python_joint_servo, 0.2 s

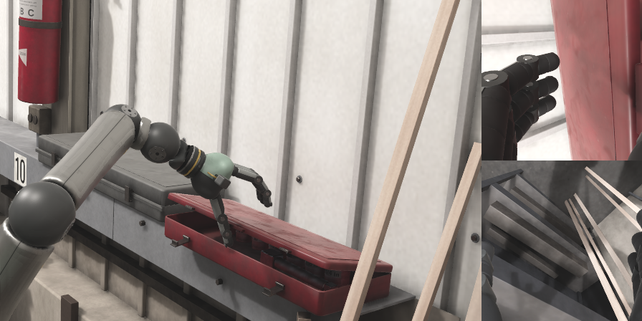R joints -1 147 43 119 -79 66 60, 351 -234 1437, 0 0 -100, 0 100 0, 126, tips 0 -75 145, 23 74 147, 0 74 147, -23 74 147. L joints 149 -11 88 83 74 7 -152, 553 559 1644, 80 32 -51, -47 -19 -86, 90, tips 0 96 132, 23 -11 147, 0 -11 146, -23 -12 147. Torso joints 878. Camera 657 -864 2039, -10 97 -21, 99 11 7
right.servo_j([-0.013, 2.560, 0.759, 2.069, -1.387, 1.145, 1.047])
right.gripper.move(0.126)
right.move_thumb(0.000, -0.075, 0.145)
right.move_index(0.023, 0.074, 0.147)
right.move_middle(0.000, 0.074, 0.147)
right.move_ring(-0.023, 0.074, 0.147)
left.servo_j([2.608, -0.185, 1.537, 1.451, 1.300, 0.123, -2.657])
left.gripper.move(0.090)
left.move_thumb(0.000, 0.096, 0.132)
left.move_index(0.023, -0.011, 0.147)
left.move_middle(0.000, -0.011, 0.146)
left.move_ring(-0.023, -0.012, 0.147)
torso.move(0.878)

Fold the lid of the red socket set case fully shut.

right.servo_j([-0.013, 2.560, 0.760, 2.070, -1.386, 1.144, 1.048])
left.servo_j([2.599, -0.208, 1.540, 1.519, 1.298, 0.107, -2.697])
left.gripper.move(0.088)
left.move_thumb(0.000, 0.095, 0.133)
left.move_middle(0.000, -0.010, 0.146)
